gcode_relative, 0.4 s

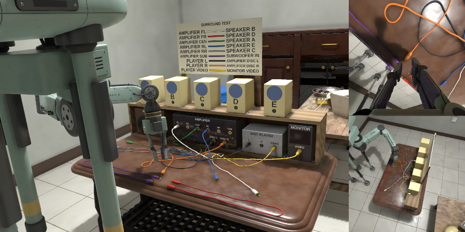R 587 10 77, -15 -16 -98, 74 -68 0, 23. Base. Camera -380 -588 562, 85 45 -28, 45 -89 -8

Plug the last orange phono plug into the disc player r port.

G91 G1 X0.7 Y-1.0 Z-3.2 A0.0 B0.0 C-4.1 S22.6
